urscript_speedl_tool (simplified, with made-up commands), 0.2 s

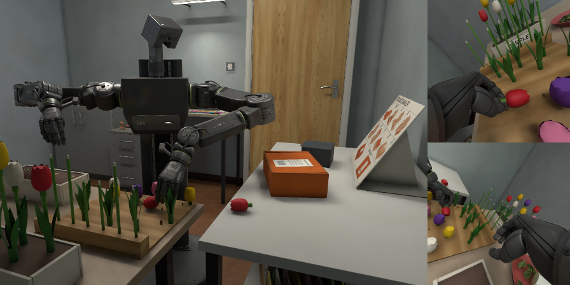R -470 215 943, 25 95 -18, 32 -26 -91, 18, tips 13 24 104, 18 54 105, 3 55 106, -10 55 102, -23 57 92. L -156 369 854, -27 96 -9, 18 14 97, 5, tips 13 -29 105, 17 -48 105, 4 -44 104, -10 -41 102, -24 -43 92. Base. Camera 413, 0 23 97, 100 0 0

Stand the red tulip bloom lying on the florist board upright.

right: speedl(in_tool([0.000, 0.000, 0.000, 0.00, 0.00, 0.00]), a=5)
right: rq_move(198)
right: set_thumb([0.000, 0.000, 0.000])
right: set_index([0.000, 0.000, 0.000])
right: set_middle([0.000, 0.000, 0.000])
right: set_ring([0.000, 0.000, 0.000])
right: set_little([0.000, 0.000, 0.000])
left: speedl(in_tool([-0.002, 0.002, 0.007, 0.00, 0.00, 0.00]), a=5)
left: rq_move(255)
left: set_thumb([0.002, -0.013, -0.005])
left: set_index([0.000, 0.005, -0.001])
left: set_middle([0.000, 0.000, 0.000])
left: set_ring([0.000, 0.000, 0.000])
left: set_little([0.000, 0.000, 0.000])
set_base([0.000, 0.000, 0.00])
